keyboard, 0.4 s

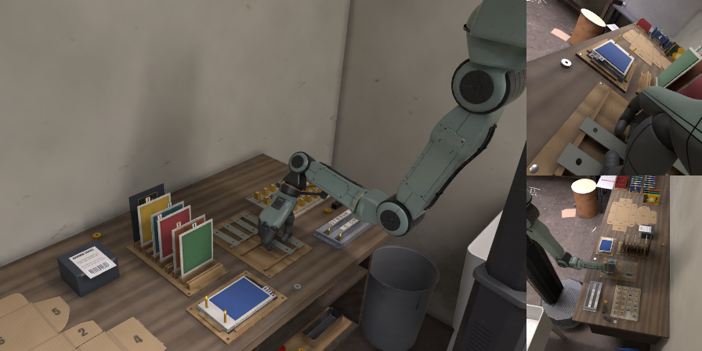R 73 893 1183, 0 100 0, -68 0 -73, 16, tips 22 32 128, 23 81 131, 8 52 89, -13 48 80. Base. Camera 899, 2 48 88, 100 -3 0

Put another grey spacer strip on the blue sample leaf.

> x8 thumb 0 5 0 index 1 -9 0
